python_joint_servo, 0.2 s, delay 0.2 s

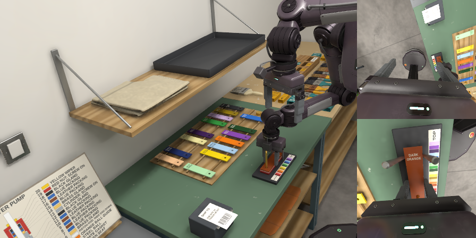R joints -22 0 2 114 18 -92 135, 333 -261 41, 0 0 -100, -42 91 0, 39. L joints 131 1 -117 75 -78 46 158, 512 -6 447, 0 0 -100, 0 -100 0, 110. Torso joints 866. Base. Camera 1116 641 909, -35 -81 -47, -88 45 -13
right.servo_j([-0.389, -0.005, 0.036, 1.985, 0.313, -1.597, 2.359])
right.gripper.move(0.039)
left.servo_j([2.281, 0.024, -2.034, 1.306, -1.366, 0.794, 2.764])
left.gripper.move(0.110)
torso.move(0.866)
base.move(0.000, 0.000, 0.000)

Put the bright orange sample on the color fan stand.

right.servo_j([-0.390, 0.001, 0.035, 2.002, 0.315, -1.614, 2.360])
right.gripper.move(0.054)
